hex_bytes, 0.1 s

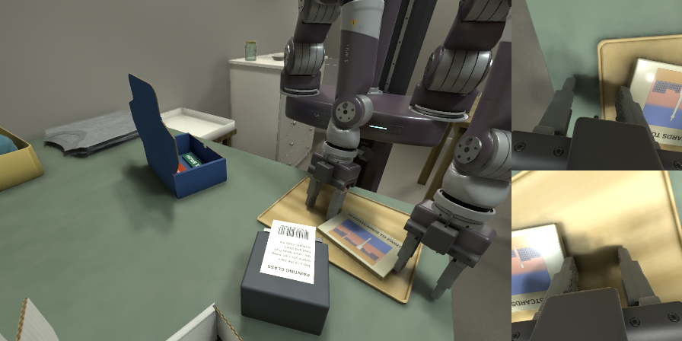R 160 358 437, -14 98 -11, -60 1 80, 51. L 287 359 259, -13 98 -11, -60 1 80, 51. Base. Camera 379, 1 52 86, 100 -2 0

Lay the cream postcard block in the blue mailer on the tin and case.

8047FA7EC80080080071E8048067EB80080080071E800800800
